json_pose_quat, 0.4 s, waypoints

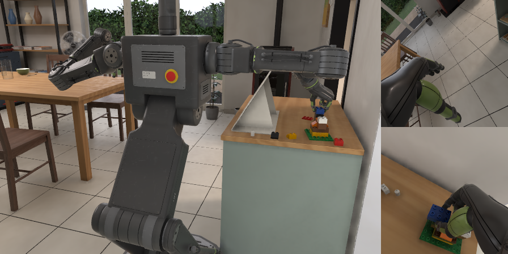R 395 -542 920, 33 5 -94, 16 -99 0, 15, tips 15 26 124, 15 66 125, 6 45 63, -10 43 56, -22 42 50. L 387 444 1028, 0 0 -100, -100 0 0, 96, tips 15 12 123, 21 -106 124, 4 -106 125, -13 -107 122, -28 -104 102. Base. Camera -1017 -465 1265, 89 33 -31, 35 -94 0
{"right": {"position": [0.395, -0.542, 0.920], "rotation": [0.012, -0.982, -0.079, -0.170], "gripper": 0.015, "thumb": [0.015, 0.026, 0.124], "index": [0.015, 0.066, 0.125], "middle": [0.006, 0.045, 0.063], "ring": [-0.010, 0.043, 0.056], "little": [-0.022, 0.042, 0.050]}, "left": {"position": [0.387, 0.444, 1.028], "rotation": [0.001, 0.707, -0.707, 0.000], "gripper": 0.096, "thumb": [0.015, 0.012, 0.123], "index": [0.021, -0.106, 0.124], "middle": [0.004, -0.106, 0.125], "ring": [-0.013, -0.107, 0.122], "little": [-0.028, -0.104, 0.102]}, "base": [0.000, 0.000, 0.000]}

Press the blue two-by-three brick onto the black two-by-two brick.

{"right": {"position": [0.393, -0.541, 0.909], "rotation": [0.016, -0.982, -0.078, -0.170], "gripper": 0.000, "thumb": [0.019, 0.065, 0.107], "index": [0.022, 0.028, 0.106], "middle": [0.006, 0.045, 0.062], "little": [-0.022, 0.042, 0.051]}, "left": {"position": [0.388, 0.443, 1.028]}}
